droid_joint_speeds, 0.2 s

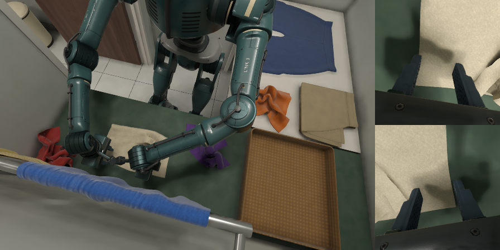R joints 62 7 -62 49 54 -88 -63, 578 -87 817, 0 0 -100, 99 16 0, 46. L joints 80 16 -105 64 89 -70 -31, 542 95 815, -1 1 -100, -99 -15 1, 46. Torso joints 411. Base. Camera 577 235 1530, -34 -11 -93, -41 91 5

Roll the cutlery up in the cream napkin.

[0.00, -0.02, 0.00, -0.04, 0.00, 0.02, -0.02, 0.59, -0.01, -0.01, 0.00, -0.01, 0.00, 0.00, 0.00, 0.58, 0.000, 0.000, 0.000, 0.00]
